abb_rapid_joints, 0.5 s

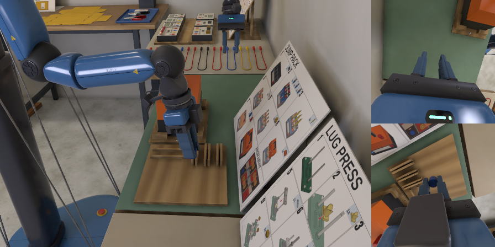R joints 16 8 92 -1 -88 3, 513 -345 92, 19 -7 -98, -32 -95 0, 23. L joints 6 48 36 23 -89 77, 674 185 159, -4 -40 -91, -99 10 0, 32. Torso joints 843. Base. Camera 513 -1028 570, -1 86 -51, 100 -1 -4
T_ROB_R: MoveAbsJ [16.2,8.1,91.7,-0.8,-88.0,2.5], vmax, fine, tool0;
T_ROB_R: g_MoveTo 22.6;
T_ROB_L: MoveAbsJ [5.5,47.9,36.4,23.4,-89.4,77.2], vmax, fine, tool0;
T_ROB_L: g_MoveTo 31.7;
Set_torso [843.4];
Set_base [0.0,0.0,0.0];

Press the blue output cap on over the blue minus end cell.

T_ROB_R: MoveAbsJ [1.2,3.8,105.1,-2.9,-97.6,13.2], vmax, fine, tool0;
T_ROB_R: g_MoveTo 10.6;
T_ROB_L: MoveAbsJ [5.6,47.8,36.6,23.4,-89.5,77.2], vmax, fine, tool0;
Set_base [0.0,-0.1,0.0];
